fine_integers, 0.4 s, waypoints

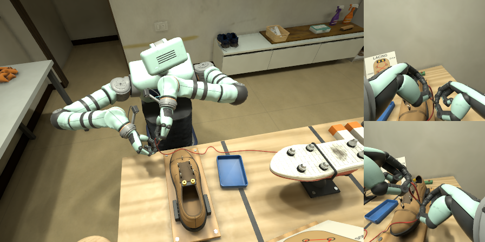R 620 -89 119, 20 83 -53, 98 -20 7, 0, tips 15 32 90, 16 44 91, 6 37 56. L 620 -81 179, 37 -52 -77, -93 -21 -31, 0, tips 15 -34 90, 16 -45 91, 5 -38 54. Base. Camera 1032 -52 705, -67 10 -74, 21 98 -6
62008,-8942,11875,-17801,-15122,-10572,0,1502,3185,8983,1591,4353,9144,551,3700,5566,61984,-8109,17888,21055,-18688,10004,0,1480,-3368,8971,1585,-4453,9092,550,-3750,5425,0,0,0

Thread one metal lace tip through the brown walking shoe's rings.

61834,-5828,12226,-19529,-18345,-6361,0,1547,3419,8868,1625,4103,9014,545,3698,5633,62021,-2906,17363,20235,-19335,10592,0,1496,-3635,8833,1587,-4249,8985,549,-3760,5428,7,4,3
